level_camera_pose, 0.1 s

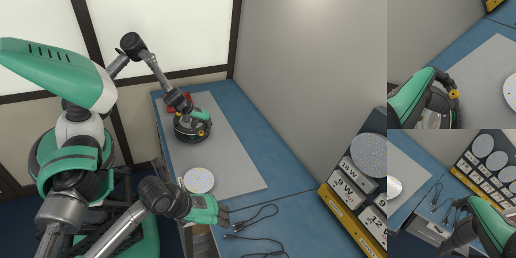R 14 588 288, 0 100 0, 96 0 27, 96, tips 15 -12 123, 21 106 124, 4 106 125, -13 107 122, -28 104 102. L 24 663 720, 0 100 2, -96 1 -30, 18, tips 14 -29 125, 23 -63 126, 6 -63 125, -10 -42 56, -22 -42 51. Base. Camera 1605, -1 67 74, 100 1 0
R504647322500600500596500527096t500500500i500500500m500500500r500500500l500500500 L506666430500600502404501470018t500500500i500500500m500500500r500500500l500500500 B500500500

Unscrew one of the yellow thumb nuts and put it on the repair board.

L507668429500600501403500474004t501489498i498509497m500503500r500501501
